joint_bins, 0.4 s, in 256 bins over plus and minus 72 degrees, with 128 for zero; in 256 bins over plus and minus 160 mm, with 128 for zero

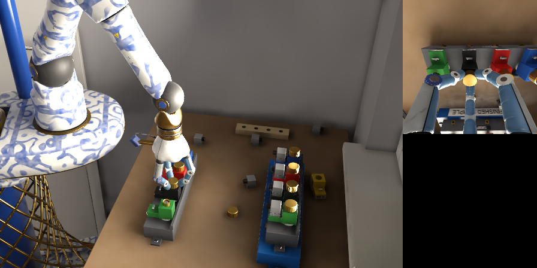R joints 57 28 20 124 -17 31 -66, 351 -239 919, 1 1 -100, 75 66 1, 23, tips 0 -19 146, 17 9 146, -17 11 146. Torso joints 586. Base. Camera 301 -1218 1758, 10 81 -58, 99 -13 0

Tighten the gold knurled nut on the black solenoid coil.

109 126 106 128 147 126 194 14 128 128 128 128 128 128 128 128 128 128 128 128 128
